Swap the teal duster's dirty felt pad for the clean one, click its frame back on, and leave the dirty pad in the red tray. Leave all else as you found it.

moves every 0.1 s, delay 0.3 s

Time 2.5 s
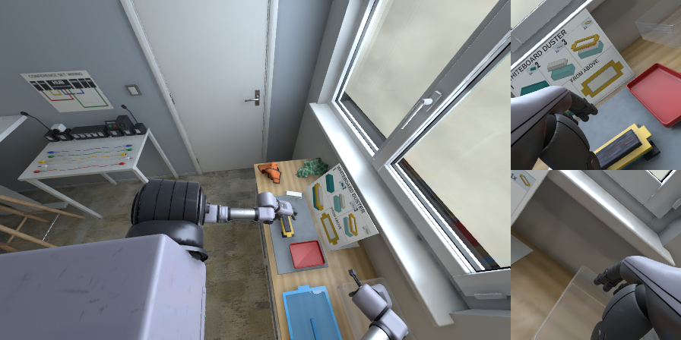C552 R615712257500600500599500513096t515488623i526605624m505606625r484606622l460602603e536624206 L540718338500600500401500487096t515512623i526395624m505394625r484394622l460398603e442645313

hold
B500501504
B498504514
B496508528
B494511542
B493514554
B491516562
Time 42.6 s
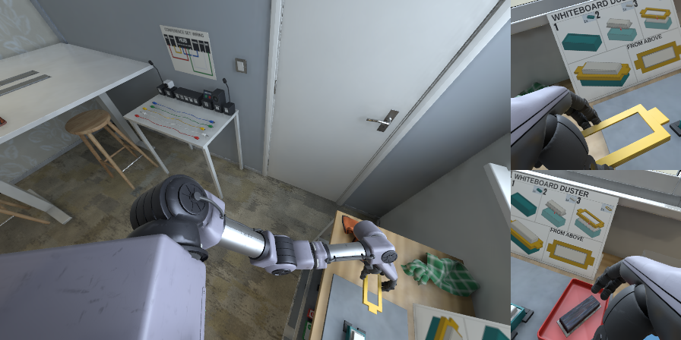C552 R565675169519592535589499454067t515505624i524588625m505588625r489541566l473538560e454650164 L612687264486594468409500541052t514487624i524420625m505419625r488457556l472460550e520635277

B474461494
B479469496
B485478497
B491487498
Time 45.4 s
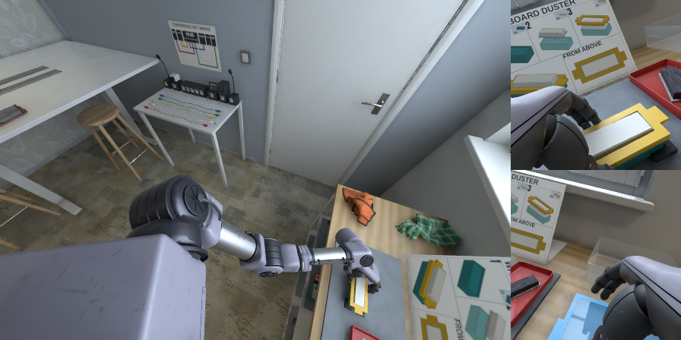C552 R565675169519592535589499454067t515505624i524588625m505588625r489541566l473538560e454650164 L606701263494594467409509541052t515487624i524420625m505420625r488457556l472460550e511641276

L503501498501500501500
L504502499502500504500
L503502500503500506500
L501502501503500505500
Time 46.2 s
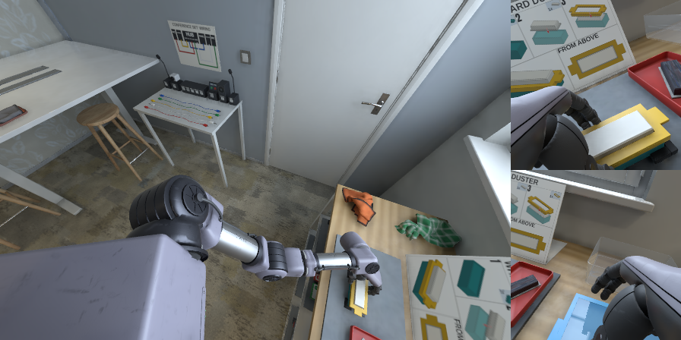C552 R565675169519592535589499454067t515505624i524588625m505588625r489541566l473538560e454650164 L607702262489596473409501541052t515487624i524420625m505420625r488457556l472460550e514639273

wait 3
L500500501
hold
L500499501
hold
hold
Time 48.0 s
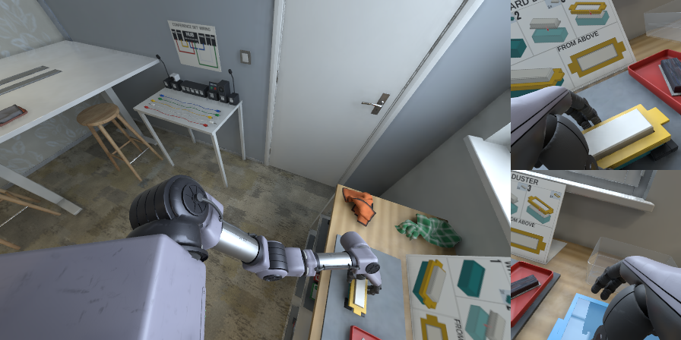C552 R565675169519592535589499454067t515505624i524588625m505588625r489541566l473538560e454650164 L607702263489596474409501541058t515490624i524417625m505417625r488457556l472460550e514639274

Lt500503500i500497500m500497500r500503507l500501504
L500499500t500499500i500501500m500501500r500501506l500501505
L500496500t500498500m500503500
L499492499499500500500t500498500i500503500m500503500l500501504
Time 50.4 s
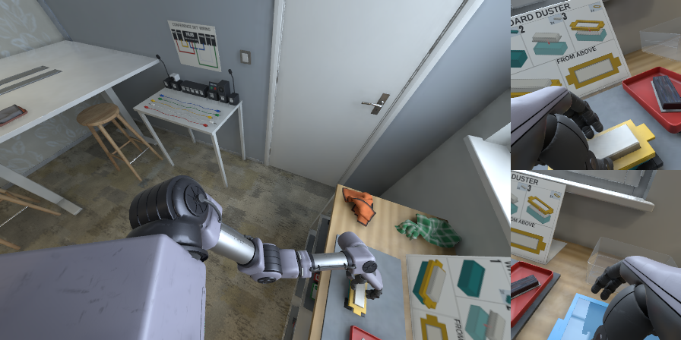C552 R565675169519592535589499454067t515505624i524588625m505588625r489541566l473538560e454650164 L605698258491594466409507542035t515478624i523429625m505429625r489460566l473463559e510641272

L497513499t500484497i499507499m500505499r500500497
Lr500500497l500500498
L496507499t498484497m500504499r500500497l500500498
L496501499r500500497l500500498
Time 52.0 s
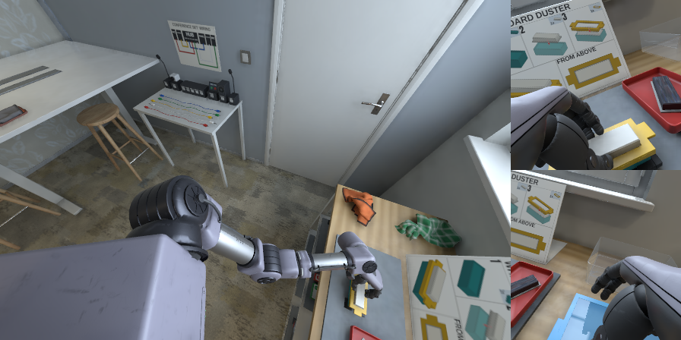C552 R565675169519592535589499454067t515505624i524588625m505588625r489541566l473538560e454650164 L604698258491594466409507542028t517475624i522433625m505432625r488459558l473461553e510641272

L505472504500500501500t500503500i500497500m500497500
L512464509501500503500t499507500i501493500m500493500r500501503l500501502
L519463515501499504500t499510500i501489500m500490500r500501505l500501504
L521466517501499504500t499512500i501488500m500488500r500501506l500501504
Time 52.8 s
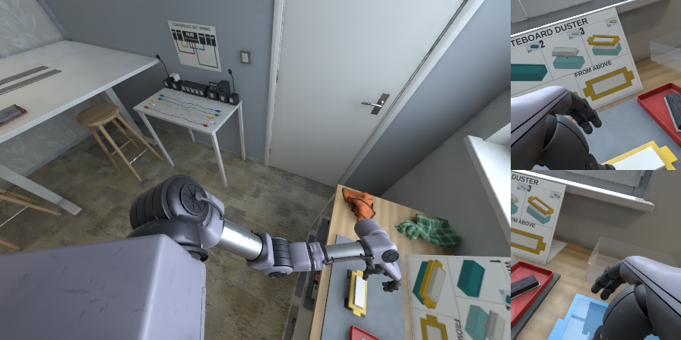C552 R565675169519592535589499454067t515505624i524588625m505588625r489541566l473538560e454650164 L612679265487594467409501541055t515488624i524418625m505418625r489460563l473463557e517636275

Lt500511500i501492501m500489500
Li501492500
hold
Li500498500
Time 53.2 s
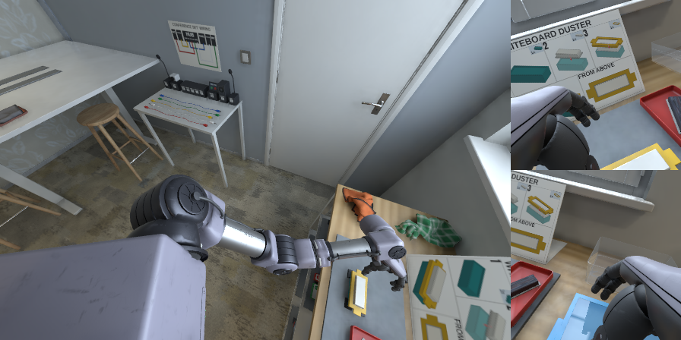C552 R565675169519592535589499454067t515505624i524588625m505588625r489541566l473538560e454650164 L613677266485593468409500541085t515503624i525404625m505404625r489460566l473462559e520634277

hold
hold
hold
hold
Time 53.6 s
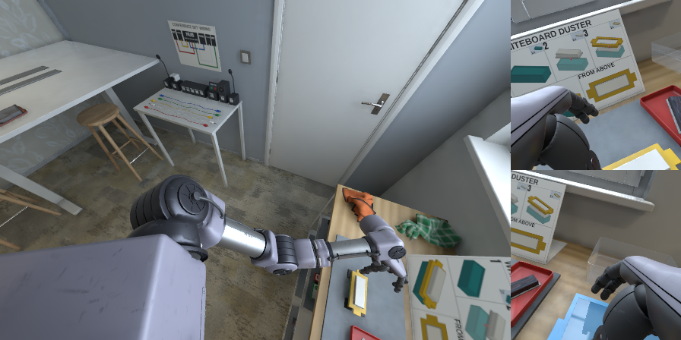C552 R565675169519592535589499454067t515505624i524588625m505588625r489541566l473538560e454650164 L613677266485593468409500541095t515508624i526397625m505398625r489460566l473462559e520634277

hold
hold
hold
hold
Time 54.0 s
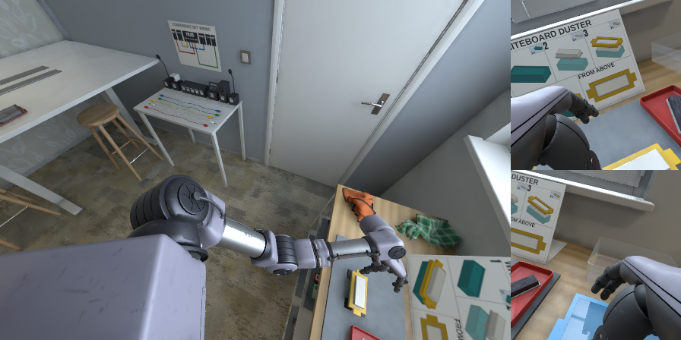C552 R565675169519592535589499454067t515505624i524588625m505588625r489541566l473538560e454650164 L613677266485593468409500541095t515508624i526398626m505398625r489460566l473462559e520634277

hold
hold
hold
hold
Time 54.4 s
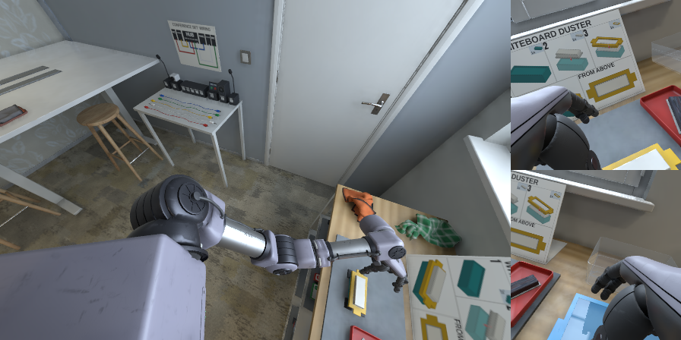C552 R565675169519592535589499454067t515505624i524588625m505588625r489541566l473538560e454650164 L613677266485593468409500541095t515508624i526398626m505398625r489460566l473462559e520634277

done
